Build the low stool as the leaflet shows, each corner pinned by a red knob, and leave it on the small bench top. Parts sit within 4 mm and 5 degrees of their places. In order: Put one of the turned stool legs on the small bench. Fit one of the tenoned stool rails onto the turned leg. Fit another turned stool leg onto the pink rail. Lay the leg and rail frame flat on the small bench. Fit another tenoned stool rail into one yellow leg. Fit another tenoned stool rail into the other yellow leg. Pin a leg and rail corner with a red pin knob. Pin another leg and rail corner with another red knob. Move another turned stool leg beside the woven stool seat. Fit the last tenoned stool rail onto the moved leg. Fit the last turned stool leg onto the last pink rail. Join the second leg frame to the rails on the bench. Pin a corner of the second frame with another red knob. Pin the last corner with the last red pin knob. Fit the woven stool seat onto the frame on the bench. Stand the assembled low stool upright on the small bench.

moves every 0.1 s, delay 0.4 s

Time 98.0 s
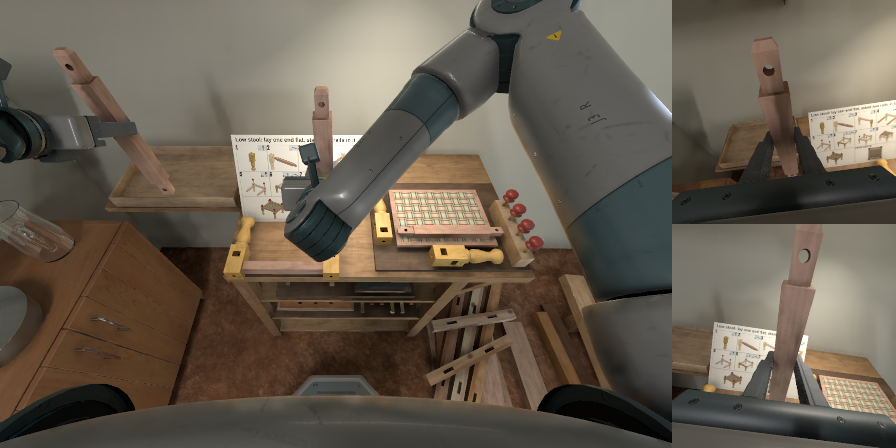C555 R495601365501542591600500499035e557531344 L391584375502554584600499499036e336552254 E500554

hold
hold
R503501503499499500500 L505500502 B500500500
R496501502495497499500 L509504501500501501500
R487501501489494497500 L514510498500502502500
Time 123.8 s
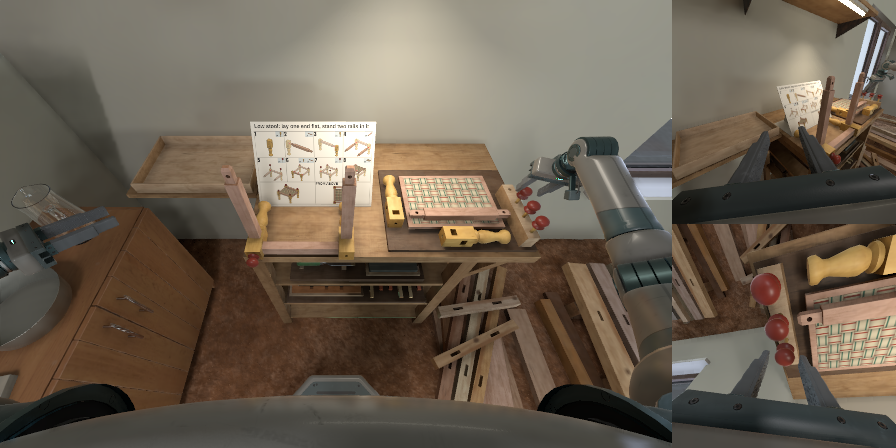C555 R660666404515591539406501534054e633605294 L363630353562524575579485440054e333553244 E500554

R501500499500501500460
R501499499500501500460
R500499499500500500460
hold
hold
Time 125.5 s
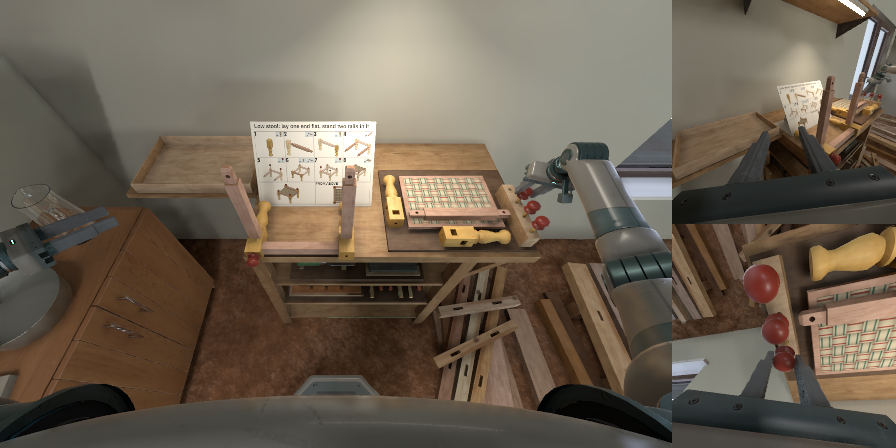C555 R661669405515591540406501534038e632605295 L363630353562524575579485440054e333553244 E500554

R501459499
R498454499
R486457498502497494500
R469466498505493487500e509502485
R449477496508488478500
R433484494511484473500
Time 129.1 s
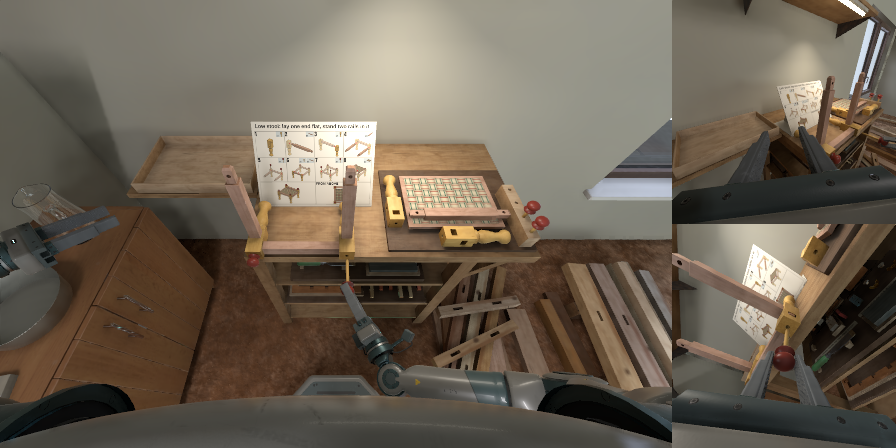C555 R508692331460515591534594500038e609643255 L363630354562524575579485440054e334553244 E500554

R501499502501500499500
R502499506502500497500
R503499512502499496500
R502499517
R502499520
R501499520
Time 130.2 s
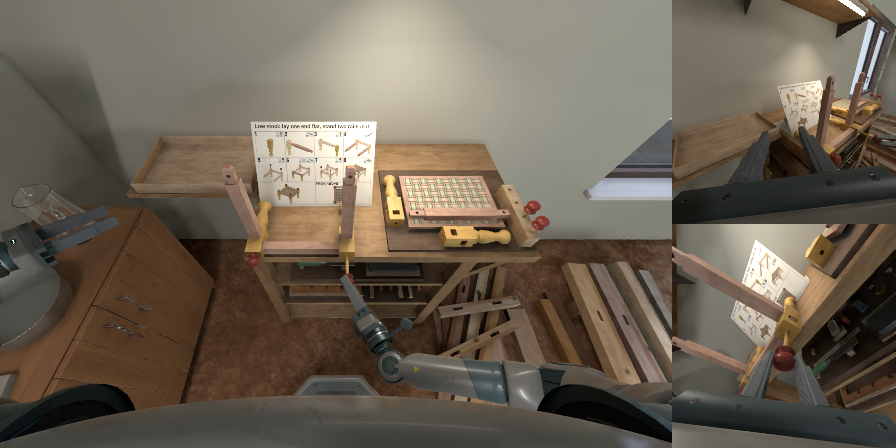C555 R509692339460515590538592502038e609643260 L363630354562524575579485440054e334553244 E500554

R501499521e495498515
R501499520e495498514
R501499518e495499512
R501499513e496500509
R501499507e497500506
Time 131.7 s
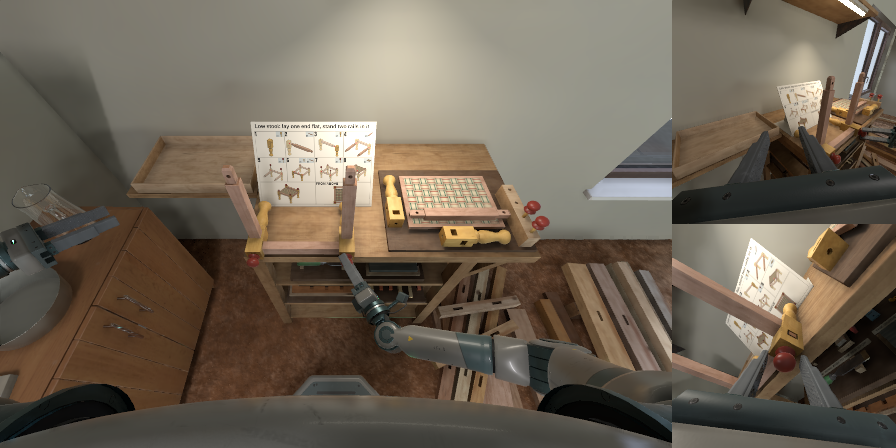C555 R509692354460514590538592503058e606641269 L363630353562524575579485440054e334553244 E500554

R532484468494506508500
R543477476489510515500
R550471492484514521500e537481483
R551470509481517525500e534479493
R549470522480518527500e530478502
R544473532479519529500e524480508
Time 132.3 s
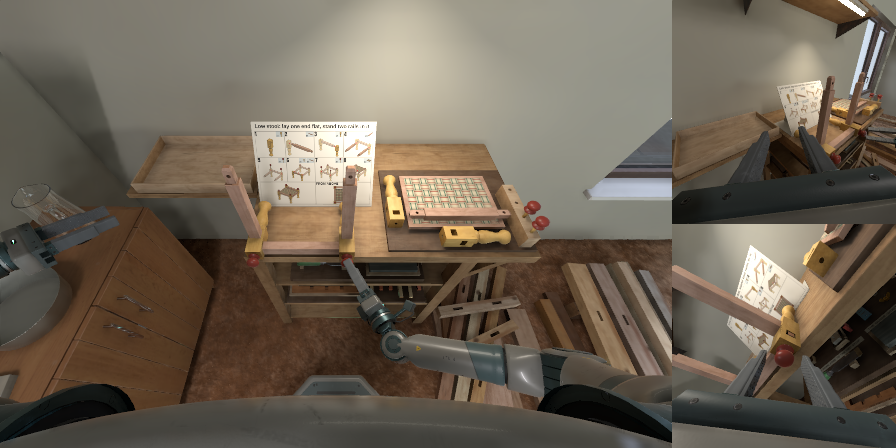C555 R516689346462516591534594497064e615639261 L363630353562524575579485440054e334553244 E500554

R538475540480519530500e518481516
R533478547480519530500
R529480553481519529500
R525481556480520529500
R522481557480521528500
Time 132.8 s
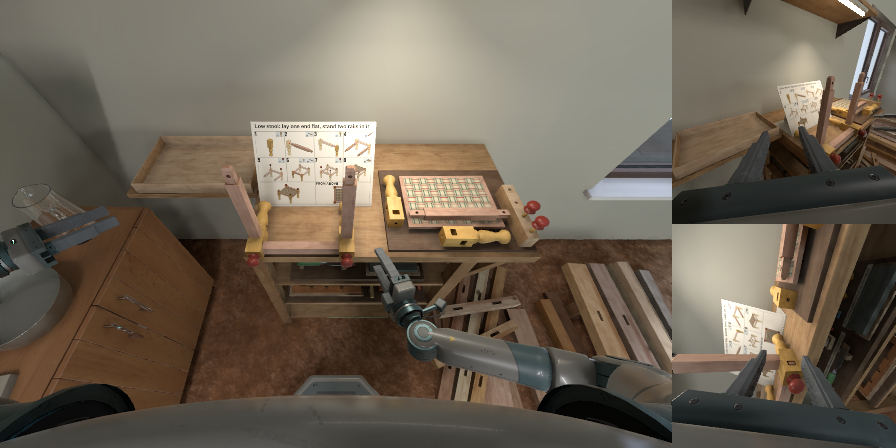C555 R537676354478533592488592464064e627630261 L363630354562524575579485440054e334553244 E500554

R521482554480522527500e493487541
R519484549479523526500
R518486543478525524500
R517489538477525522500
R513494532476526520500
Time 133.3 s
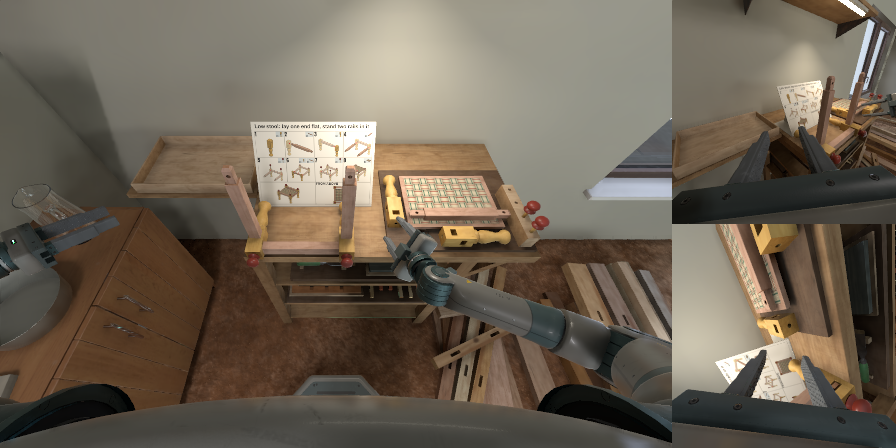C555 R548669377487551585441565452064e628624275 L363630353562524575579485440054e334553244 E500554

R510499527475526518500
R505504522474527516500
R502507518473527514500
R498512516474526512500
R496516514476525510500
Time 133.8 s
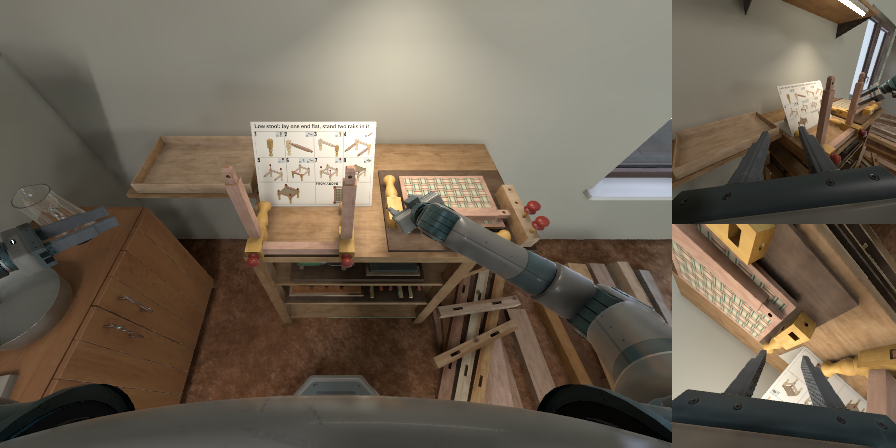C555 R554665393495571570412530463064e620621291 L363630353562524575579485440054e334553244 E500554

R496519511481520507500
R497519509488513504500
R499516505
hold
hold
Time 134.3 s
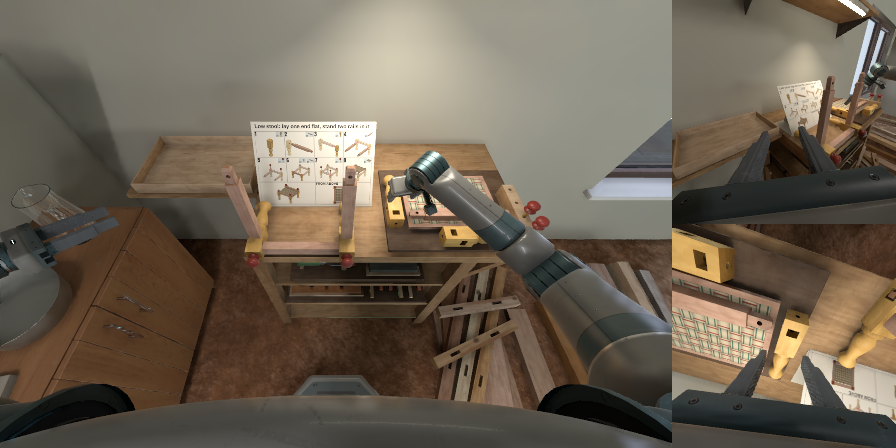C555 R554671401500593538400502496064e603619307 L363630353562524575579484440054e334553244 E500554

R502500500
hold
hold
hold
hold
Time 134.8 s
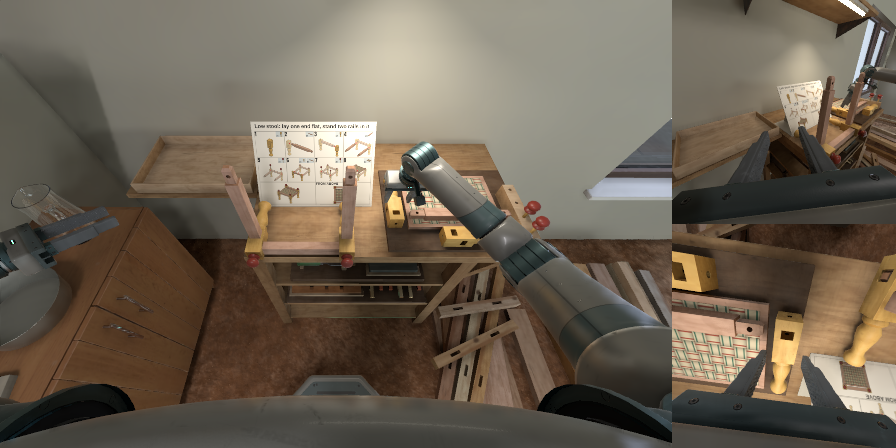C555 R553675403501594533400501501064e599619309 L363630353562524575579485440054e334552244 E500554

hold
hold
R502499499
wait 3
R501505501501500501500
R500513503e497501501
R500520506
R500523508
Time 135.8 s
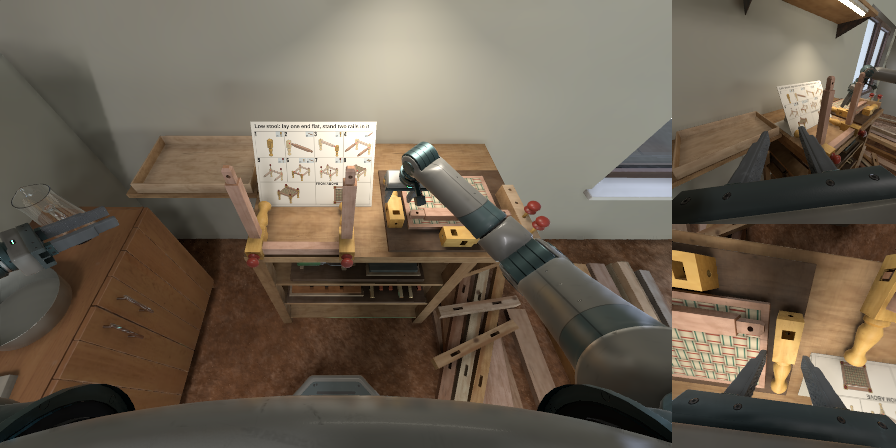C555 R554675403501594534400501501064e599619309 L363630353562524575579485440054e334553244 E500554

R500521507
R500516505
R501509502
hold
hold
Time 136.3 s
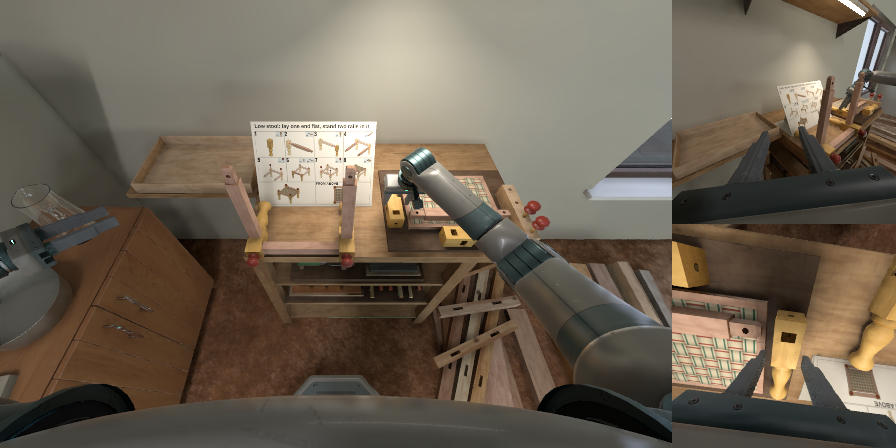C555 R553682406500594534400500501064e597620310 L363630353562524575579485440054e334553244 E500554

R501499499500499501460
R501499499500499500460
R501499499500500500460
R501499499500500500490
R501499499500500500490
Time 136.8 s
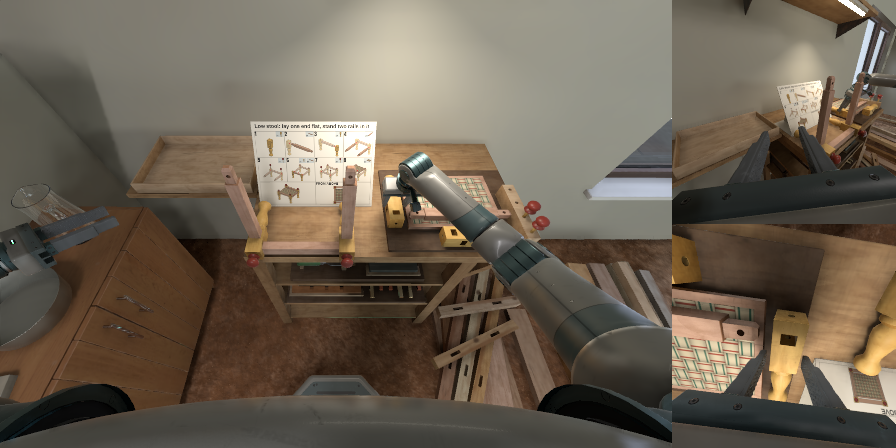C555 R553685407500594534400500500049e596620310 L363630353562524575579485440054e334552244 E500554

R501499499501500500490
hold
hold
hold
hold
hold
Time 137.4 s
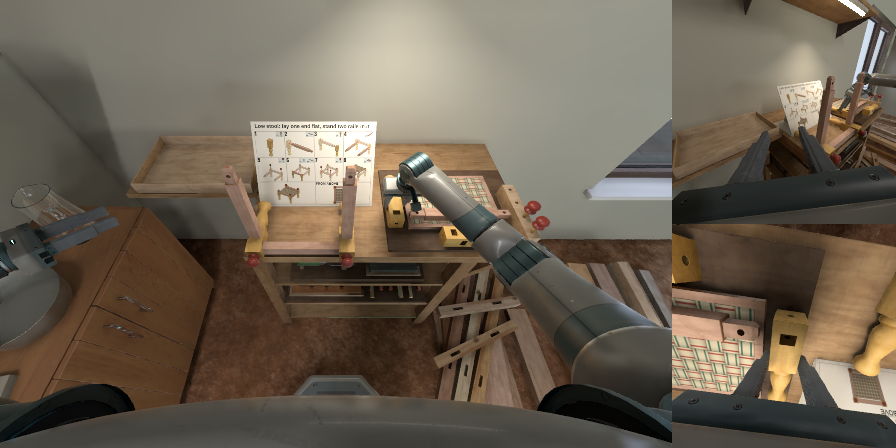C555 R553685407500594534400500500050e596621310 L363630353562524575579485440054e334553244 E500554

R501485499
R501469500
R502449501500500501500
R506437504
R521437515499500502500
R540446527499499503500
R561467531499499502500
R575488529499499500500
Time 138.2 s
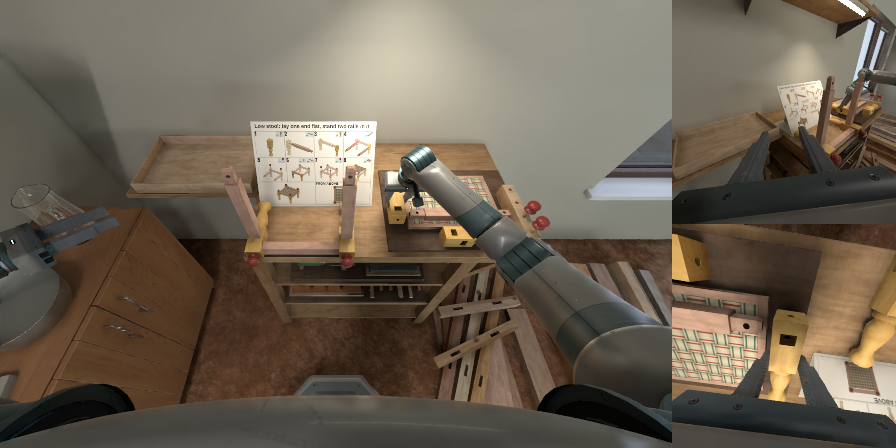C555 R554675407500594534400500500050e599617312 L363630353562524575579485440054e334552243 E500554

R583503524501501499500
R582511519e522485497
R570519512503501499500e518492495
R552525505503500498500e511498495
R531531501502500498500
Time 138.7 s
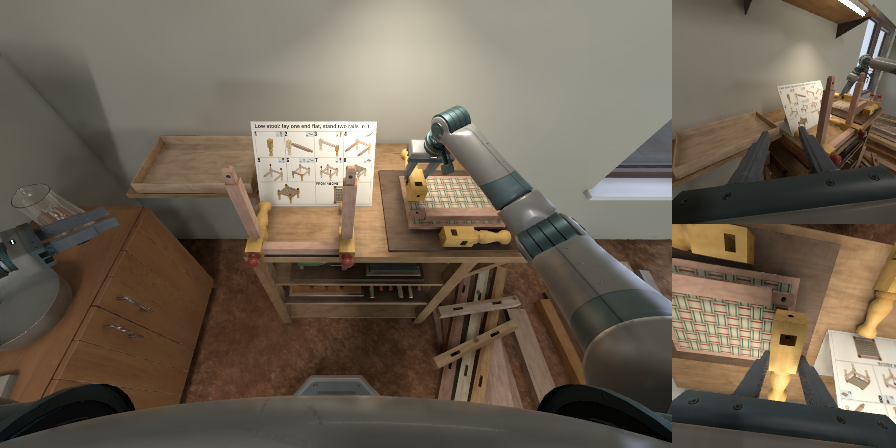C555 R574659417497595532400498499050e607605316 L363630353562524575579484440054e334552243 E500554

R514533499
R505530498
R501525498
R501515498
hold
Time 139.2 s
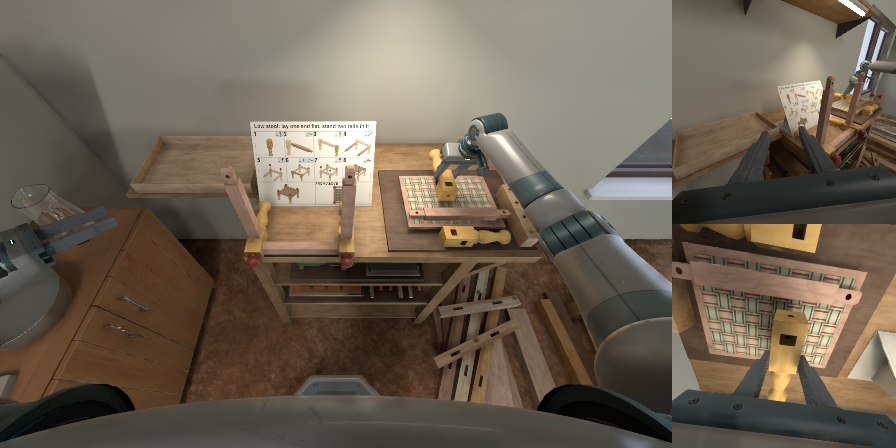C555 R597669422499594534400499500050e611605314 L363630353562524575579485440054e333553244 E500554

hold
hold
hold
R501499499500500500518
hold
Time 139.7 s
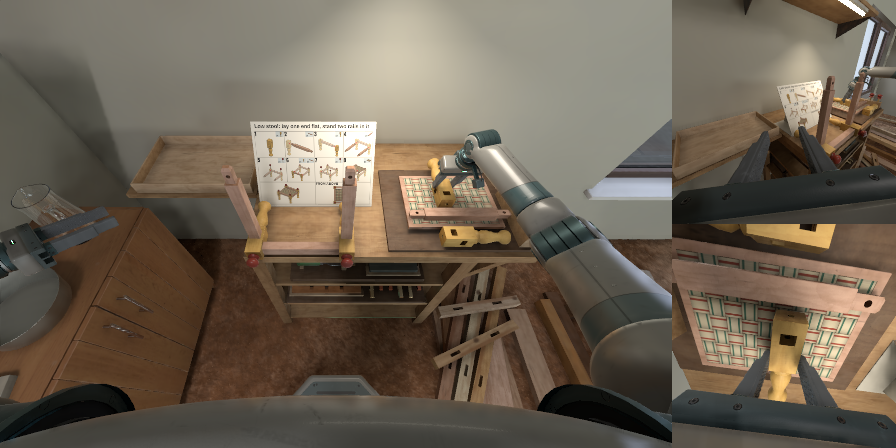C555 R598678422499594535400499500050e609607314 L363630353562524575579485440054e333553243 E500554

hold
hold
R501493496
R501481492
R502467486500496500500
R505458480500488500500
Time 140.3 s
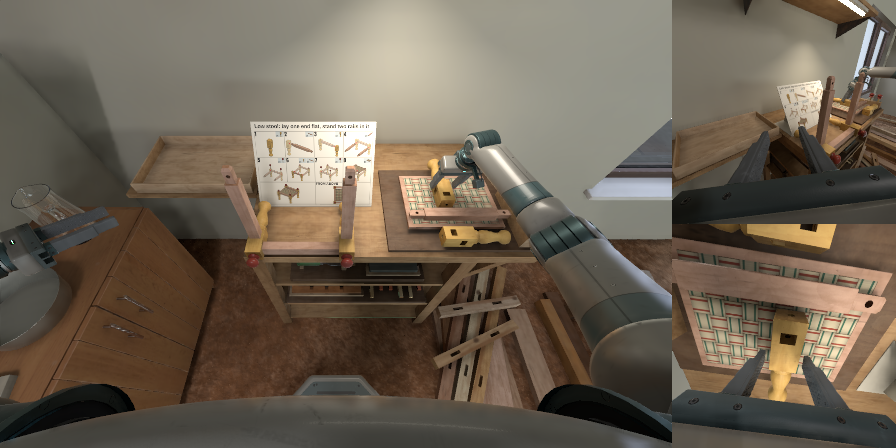C555 R598678422500594534400500500068e609607314 L363630353562524575579485440054e334553244 E500554

R508460476499479500500
R511469476498469501500
R511481477496462500482
R510489479496459500500
R509497479496458499500
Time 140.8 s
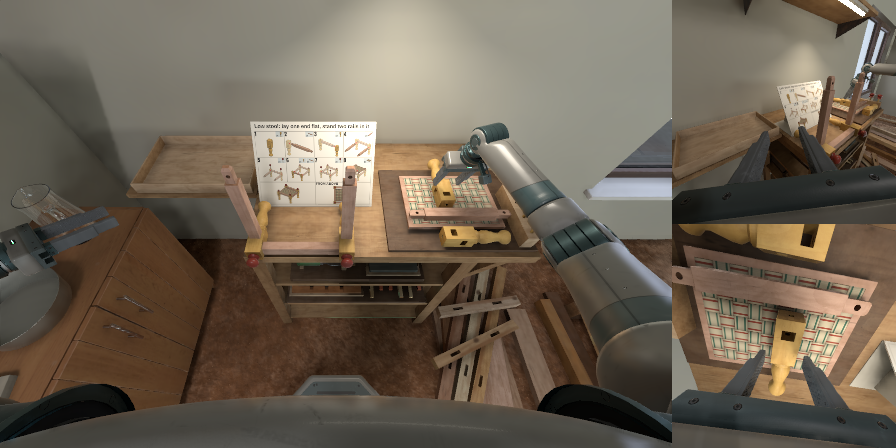C555 R599667417498594535400500493068e618605309 L363630353562524575579484440054e334553243 E500554

R509502478497458499500
R511505476498458499500
R514507473499458499500
R517507473500458499500
R519508474500458499500
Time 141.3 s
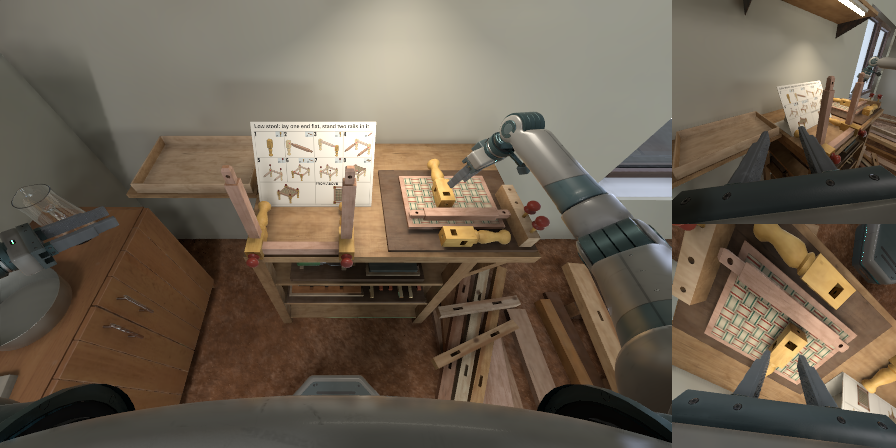C555 R603661408482595524419499442050e625599308 L363630353562524575579485440054e333553244 E500554

R518509477500459499500
R516511480500462498500
R511514485500470498500
R505518490500481498500
R501515495500490499500
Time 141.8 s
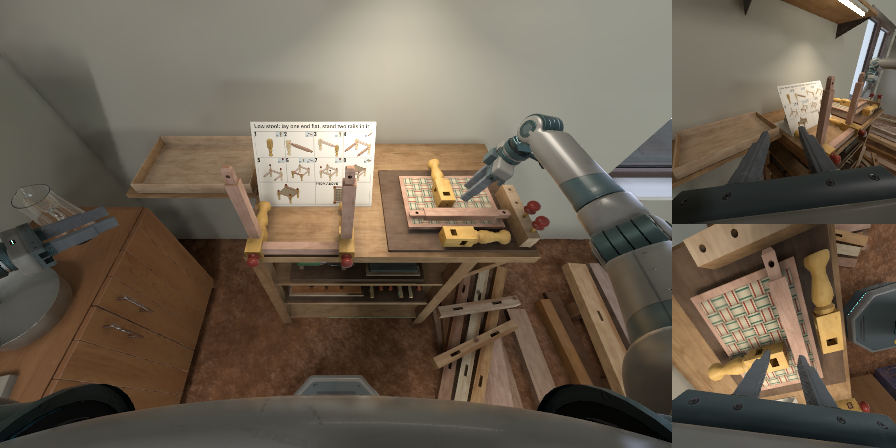C555 R608664398473596509467499406050e628596307 L363630353562524575579485440054e333553244 E500554

R500510497
hold
hold
hold
hold
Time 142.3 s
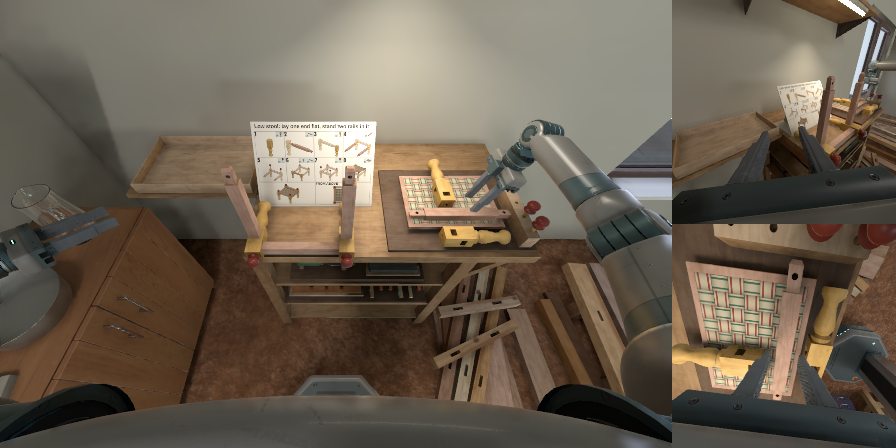C555 R611670394474597499500499400050e625596309 L363630353562524575579485440054e333553244 E500554

R498508499
R495518499501501500500
R492527499
R491531499
R492529499
R494524499
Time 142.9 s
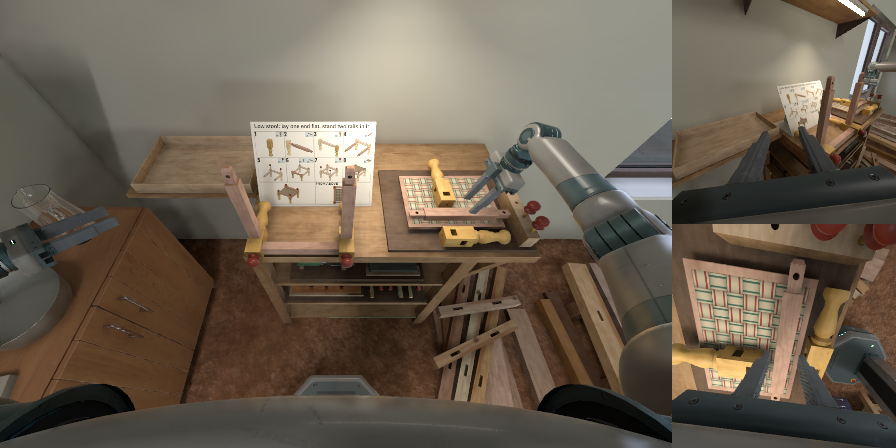C555 R611672394474597499500499400050e624597309 L363630353562524575579485440054e333553244 E500554

R496515498
R499507498
hold
R501500499501500500460
R501500499500500500460
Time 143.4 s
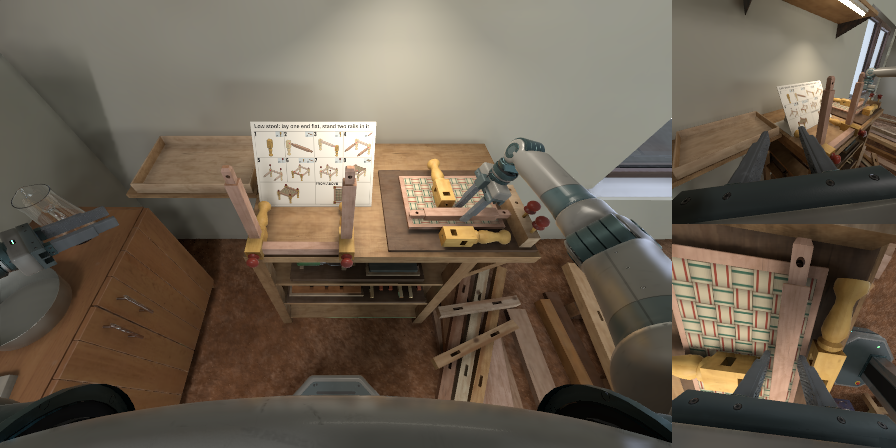C555 R608685394474597500500500400050e620602310 L363630353562524575579485440054e333553244 E500554

R501499499500500500464
hold
hold
hold
R501486499
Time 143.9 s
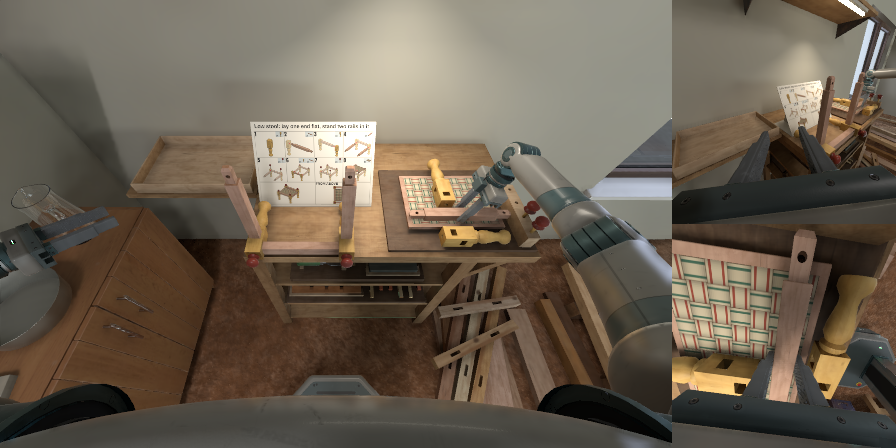C555 R608685394474597500500500400035e619602310 L363630353562524575579485440054e333553244 E500554

R501471499501499500500e513489497
R501450502505495499500e524483491
R501438503510491497500e530481486
R500436507518484495500e533483479
R500441511524478493500e533485475
R499447513528475492500
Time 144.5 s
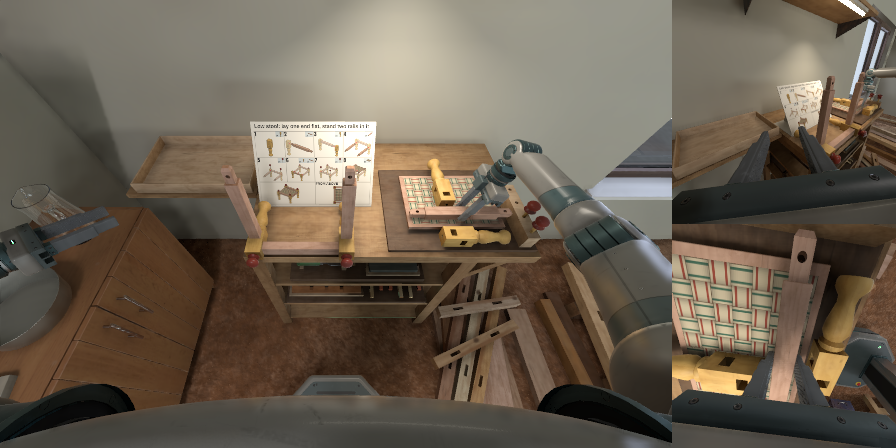C555 R608680394475597501500501400035e624599308 L363630353562524575579484440054e333553243 E500554

R499451514529474490500
R498455515530475489500
R497459514530475487500
R496464513530476485500
R496467512530477483500
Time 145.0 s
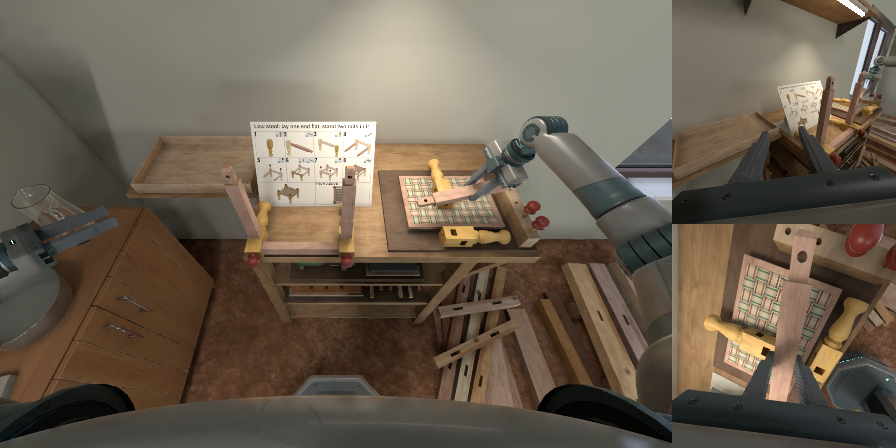C555 R607656398481595524528528408035e638593297 L363630353562524575579485440054e333553244 E500554

R496468511530479481500
R497467510530480479500
R497466509530482478500
R496465507530484477500
R494466506530487475500
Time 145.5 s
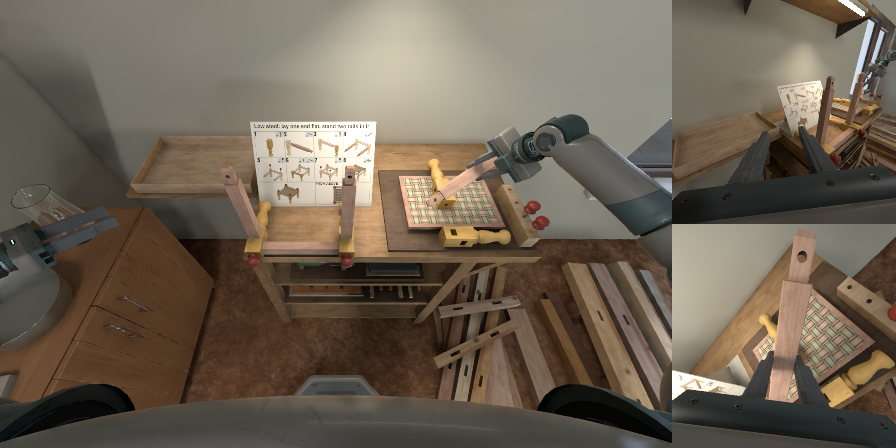C555 R606641405487581557564551443035e647591286 L363630353562524575579485440054e333553244 E500554

R490469506529488473500
R487477506527490471500
R484485506524491469500
R484499505520493472500
R486510504515495477500
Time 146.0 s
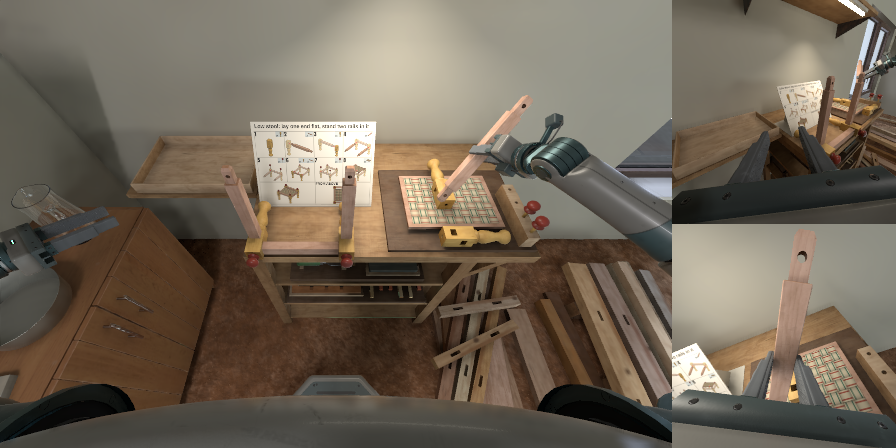C555 R604627409493554584590540482035e650593277 L363630353562524575579485440054e333553244 E500554

R491516502509497486500
R496516500
R500510499
R500505498
hold
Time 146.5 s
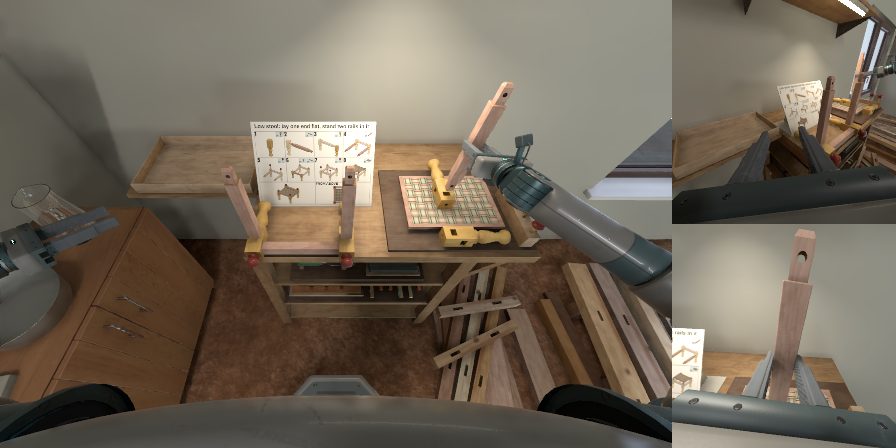C555 R598625412499528596600504500035e645605275 L363630353562524575579485440054e333553244 E500554

hold
hold
R501505499
R502512499
R502519499
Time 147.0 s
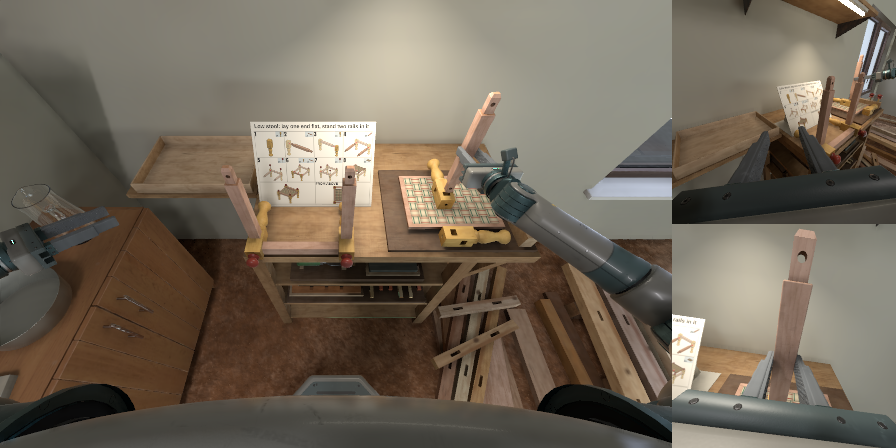C555 R597629412499526596600500501035e643607274 L363630353562524575579485440054e333553244 E500554

R501522499501501499500e488518496
R501523499e487519496
R500524498e488518496
R501522498500500500500e490514497
R501519498e491512498
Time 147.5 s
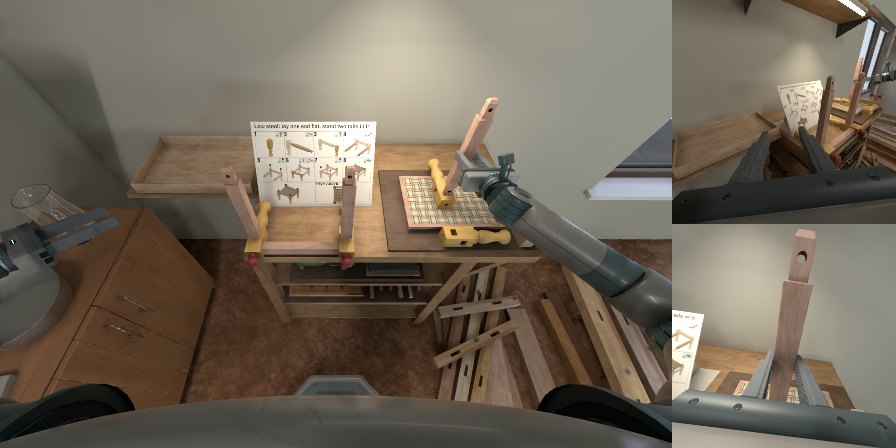C555 R598635412500526597600500500036e641610274 L363630353562524575579485440054e333553244 E500554

R501512499
hold
hold
hold
hold
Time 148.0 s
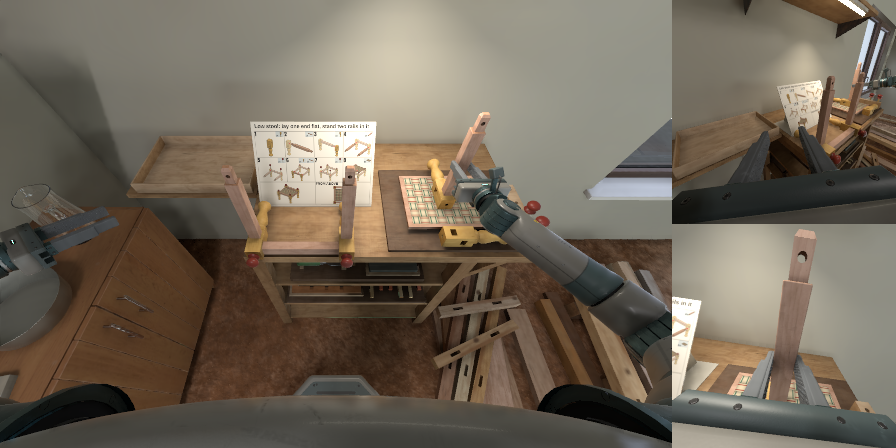C555 R598644412500526597600500500036e637616272 L363630353562524575579485440054e333553244 E500554

R501499498500500500518
hold
hold
hold
R501498493
R501494481
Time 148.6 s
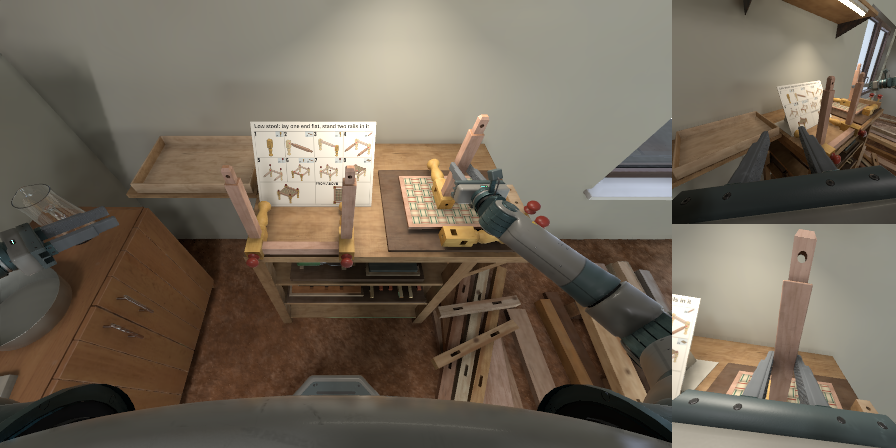C555 R598644412500526597600500500053e637616272 L363630353562524575579485440054e333553244 E500554

R504493466498500503510
R509494452495500509500
R515500449490501516500
R518508454483503523500
R517515463477505526500
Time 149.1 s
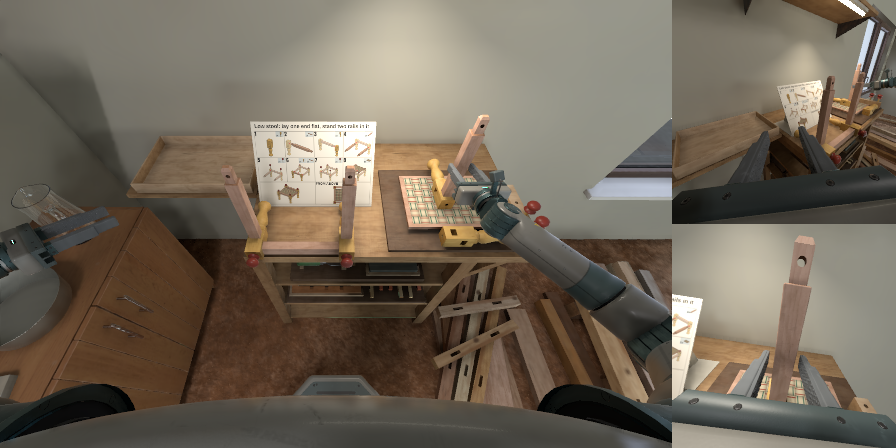C555 R598643407500527596600500500063e640615268 L363630353562524575579484440054e333553244 E500554

R512519471472508526500
R506519477469511523500
R499518481467514519500
R494515484466517516500
R491512485467520513500
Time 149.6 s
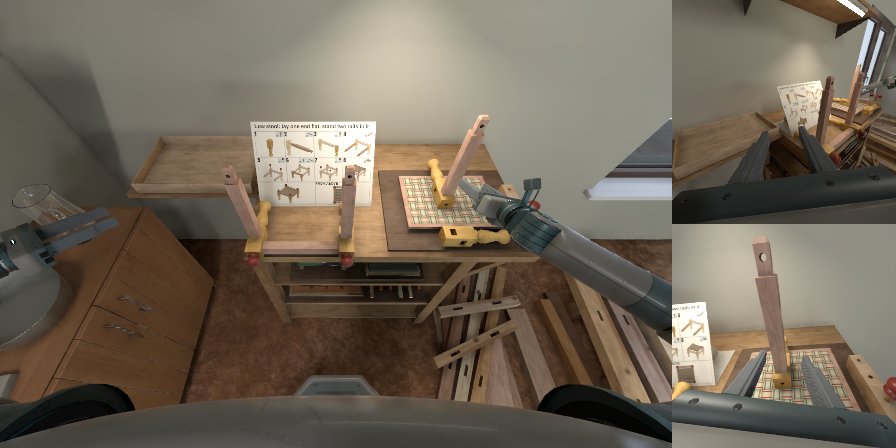C555 R604646390494548587595529491063e653599260 L363630353562524575579485440054e333553245 E500554

R490509486468523510500
R492506486470526508500
R495504486473530505500
R499504486477533502500
R502506485480535498500
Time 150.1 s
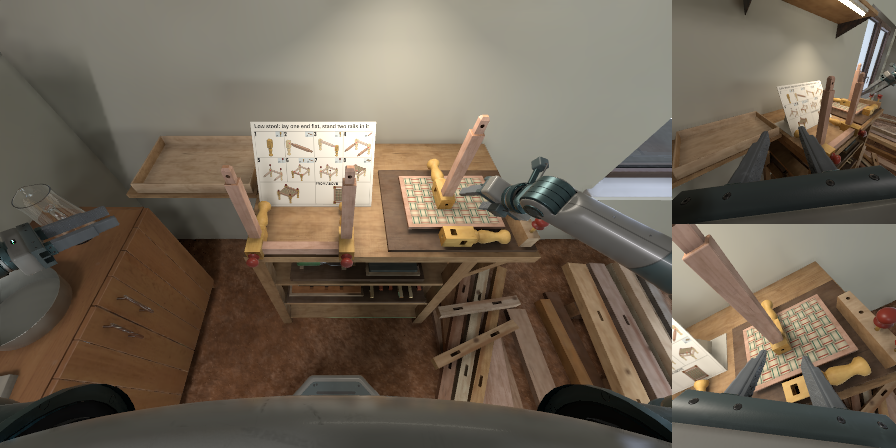C555 R602653383499584555577536447063e651593274 L363630353562524575579485440054e333553244 E500554

R505510485484536493500
R506517486487536488500
R505525487490535483500
R504533489493532479500
R503538492495528478500
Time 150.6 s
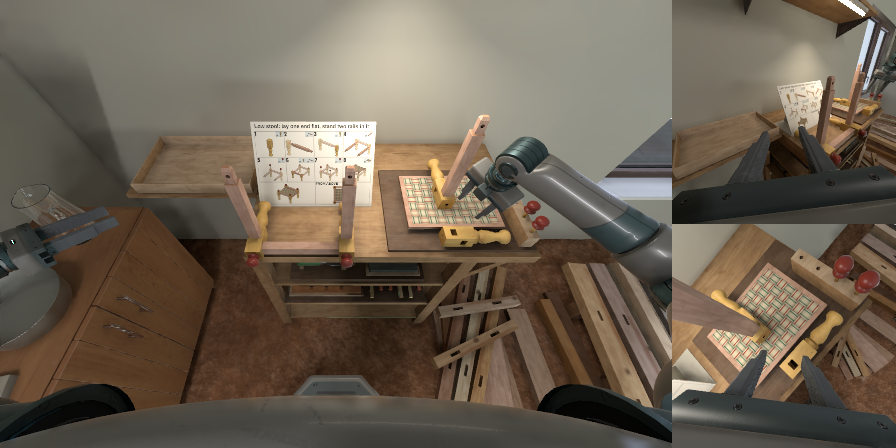C555 R601656378515596525545517412063e640598291 L363630353562524575579485440054e333553244 E500554

R504536494497521481500
R506530496499513488500
R508520497
R506511497
hold
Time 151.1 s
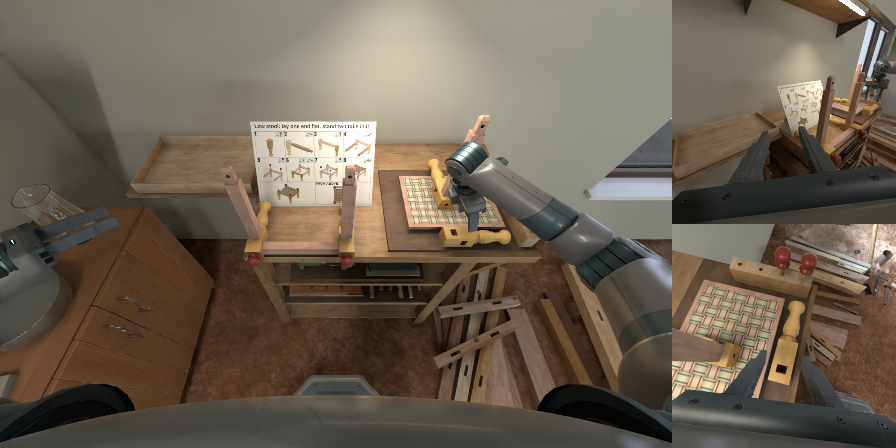C555 R603669374545589502504500400063e622608303 L363630353562524575579484440054e334553244 E500554

hold
hold
hold
hold
hold
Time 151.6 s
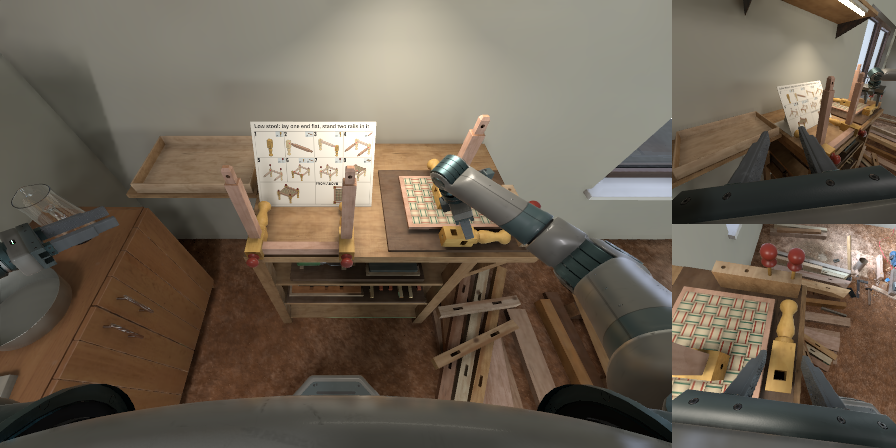C555 R604674373550587499499500400063e619610304 L363630353562524575579485440054e333553244 E500554

R505506499
R509513499
R513521499500500499500
R515524499
R514522499
R511517499
